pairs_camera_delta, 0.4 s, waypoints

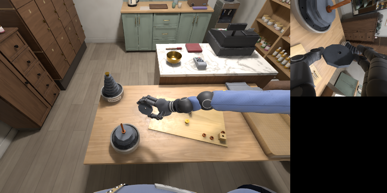R 6 79 824, -74 13 66, -49 -79 -38, 91, tips 0 -54 177, 15 64 178, -15 55 178. Base. Head 0 50. Camera 1727, 0 -64 -77

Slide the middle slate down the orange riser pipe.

position x=-62 y=+15 z=-52 rotation rx=-22.9 ry=-5.8 rz=+22.8 grip=-15 thumb thumb_x=+0 thumb_y=+10 thumb_z=-1 index index_x=+0 index_y=+0 index_z=+0 middle middle_x=+0 middle_y=-13 middle_z=-1 | base forward=+0 left=+0 turn_left=+0.0
